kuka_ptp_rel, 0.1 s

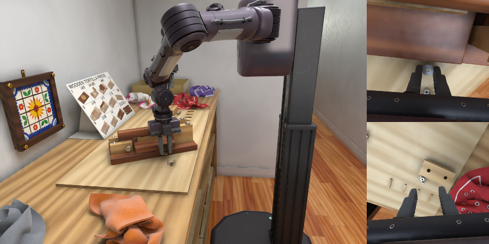R joints 119 53 -131 96 -70 15 -78, 496 -332 1009, 0 0 -100, 47 -88 0, 38. L joints 91 50 -122 109 -60 -10 86, 405 229 866, 0 0 -100, -87 -49 0, 19. Torso joints 799. Base. Camera 176 1091 1279, 17 -93 -32, -99 -16 -4

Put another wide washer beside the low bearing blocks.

R: PTP_REL {A1 0.06, A2 -0.02, A3 0.03, A4 -0.02, A5 -0.08, A6 0.06, A7 -0.01}
L: PTP_REL {A1 3.07, A2 0.85, A3 0.70, A4 1.72, A5 -2.45, A6 2.04, A7 -1.36}
L: GRIP(0.0)
